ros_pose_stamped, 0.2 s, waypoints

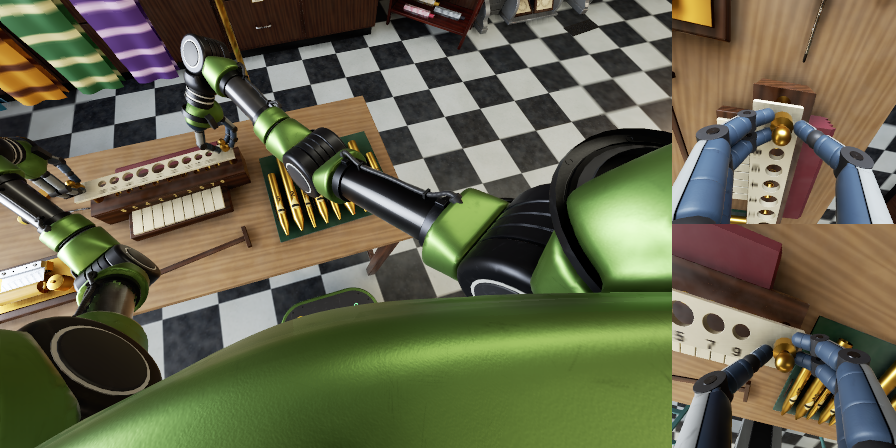R 646 164 148, 0 -1 -100, 47 -88 1, 20, tips 0 -20 145, 12 17 146, -12 17 146. L 620 562 149, -1 -1 -100, 99 13 -1, 20, tips 0 19 145, 12 -19 147, -12 -18 146. Base. Head -16 68. Camera 90 -13 751, 35 -10 -93, -28 -96 0
right_pose: {position: {x: 0.6455, y: 0.1638, z: 0.1482}, orientation: {x: 0.970, y: 0.243, z: 0.000, w: 0.006}}
right_gripper: {position: 0.0204}
right_thumb: {thumb_x: 0.0000, thumb_y: -0.0203, thumb_z: 0.1452}
right_index: {index_x: 0.0115, index_y: 0.0170, index_z: 0.1464}
right_middle: {middle_x: -0.0115, middle_y: 0.0174, middle_z: 0.1463}
left_pose: {position: {x: 0.6200, y: 0.5616, z: 0.1493}, orientation: {x: 0.658, y: 0.753, z: -0.006, w: 0.000}}
left_gripper: {position: 0.0200}
left_thumb: {thumb_x: 0.0000, thumb_y: 0.0190, thumb_z: 0.1451}
left_index: {index_x: 0.0115, index_y: -0.0185, index_z: 0.1467}
left_middle: {middle_x: -0.0115, middle_y: -0.0178, middle_z: 0.1465}
base: {forward: 0.0000, left: 0.0000, turn_left: 0.000}
head: {pan: -0.280, tilt: 1.190}

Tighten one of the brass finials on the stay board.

right_pose: {position: {x: 0.6444, y: 0.1652, z: 0.1497}, orientation: {x: 0.969, y: 0.249, z: 0.000, w: 0.000}}
right_gripper: {position: 0.0120}
right_thumb: {thumb_x: 0.0000, thumb_y: -0.0139, thumb_z: 0.1426}
right_index: {index_x: 0.0115, index_y: 0.0121, index_z: 0.1445}
right_middle: {middle_x: -0.0115, middle_y: 0.0126, middle_z: 0.1443}
left_pose: {position: {x: 0.6201, y: 0.5617, z: 0.1497}, orientation: {x: 0.655, y: 0.756, z: -0.002, w: 0.000}}
left_gripper: {position: 0.0026}
left_thumb: {thumb_x: 0.0000, thumb_y: 0.0116, thumb_z: 0.1420}
left_index: {index_x: 0.0115, index_y: -0.0122, index_z: 0.1441}
left_middle: {middle_x: -0.0115, middle_y: -0.0114, middle_z: 0.1439}
base: {forward: -0.0002, left: -0.0002, turn_left: 0.000}
